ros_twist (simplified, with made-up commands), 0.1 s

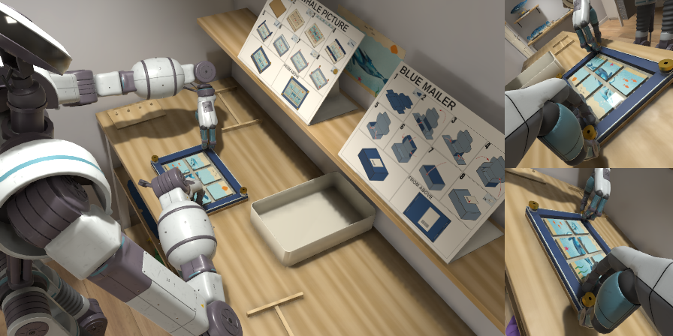R 445 102 54, 1 -2 -100, 84 54 -1, 31, tips 21 32 153, 34 84 155, 9 84 154. L 652 393 56, 0 1 -100, 20 98 1, 31, tips 22 -33 153, 33 -84 155, 9 -84 154. Base. Camera -26 -972 1342, 40 61 -68, 86 -51 5

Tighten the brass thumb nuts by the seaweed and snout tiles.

right_twist: {linear: {x: 0.008, y: -0.013, z: 0.002}, angular: {x: -0.02, y: -0.04, z: 1.85}}
right_gripper: {position: 0.031}
right_thumb: {thumb_x: 0.000, thumb_y: 0.000, thumb_z: 0.000}
right_index: {index_x: 0.000, index_y: 0.000, index_z: 0.000}
right_middle: {middle_x: 0.000, middle_y: 0.000, middle_z: 0.000}
left_twist: {linear: {x: 0.005, y: 0.004, z: 0.004}, angular: {x: 0.03, y: 0.02, z: 1.79}}
left_gripper: {position: 0.031}
left_thumb: {thumb_x: 0.000, thumb_y: 0.000, thumb_z: 0.000}
left_index: {index_x: 0.000, index_y: 0.000, index_z: 0.000}
left_middle: {middle_x: 0.000, middle_y: 0.000, middle_z: 0.000}
cmd_vel: {linear: {x: 0.000, y: 0.000}, angular: {z: 0.00}}
